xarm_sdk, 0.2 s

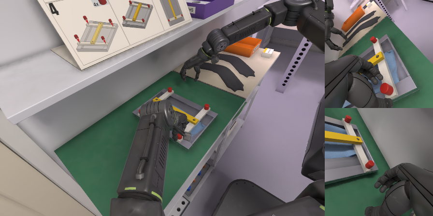R 575 -140 84, 0 0 -100, 85 52 0, 36, tips 13 15 105, 18 64 106, 3 64 106, -11 64 102, -23 66 92. L 435 141 65, 0 0 -100, -17 98 0, 36, tips 13 -15 105, 18 -64 105, 4 -64 105, -11 -64 102, -24 -65 92. Base. Camera 234 429 522, 50 -53 -69, -76 -65 -6
right.set_servo_cartesian([574.7, -139.8, 84.0, -179.9, 0.0, 121.5])
right.set_gripper_position(384)
right.move_thumb(12.7, 14.6, 104.8)
right.move_index(18.0, 63.5, 105.7)
right.move_middle(3.4, 63.7, 105.5)
right.move_ring(-10.7, 64.2, 102.2)
right.move_little(-23.0, 65.5, 92.2)
left.set_servo_cartesian([435.5, 141.3, 64.8, 180.0, 0.1, -169.9])
left.set_gripper_position(382)
left.move_thumb(13.0, -14.9, 104.7)
left.move_index(17.8, -63.8, 105.2)
left.move_middle(3.6, -63.6, 105.3)
left.move_ring(-10.9, -63.6, 101.7)
left.move_little(-23.6, -65.3, 91.7)
base.move(0.0, 0.0, 0.0)

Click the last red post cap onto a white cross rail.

right.set_servo_cartesian([574.6, -139.9, 84.0, -179.9, 0.0, 121.5])
right.set_gripper_position(383)
right.move_thumb(12.8, 14.0, 104.8)
right.move_middle(3.4, 64.4, 105.4)
right.move_ring(-10.7, 63.6, 102.2)
right.move_little(-22.9, 65.7, 92.2)
left.set_servo_cartesian([437.3, 179.5, 82.3, 179.9, 0.1, -164.1])
left.set_gripper_position(383)
left.move_thumb(12.9, -15.0, 104.7)
left.move_index(17.9, -64.2, 105.7)
left.move_middle(3.7, -64.5, 105.7)
left.move_ring(-10.9, -63.7, 101.7)
left.move_little(-23.6, -65.4, 91.6)
base.move(0.1, 0.0, 0.0)
